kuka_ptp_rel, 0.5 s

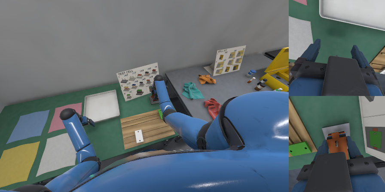R joints 9 28 70 4 -98 -94, 598 -279 887, 1 8 -100, 100 -8 1, 56. L joints 17 9 102 0 -111 -18, 465 336 907, 0 0 -100, -1 -100 0, 94. Torso joints 741. Base. Head -17 54. Camera 100 -22 1657, 55 -17 -81, -30 -95 0

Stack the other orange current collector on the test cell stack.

R: PTP_REL {A1 0.12, A2 0.08, A3 -0.33, A4 0.05, A5 0.22, A6 -0.14}
R: GRIP(73.9)
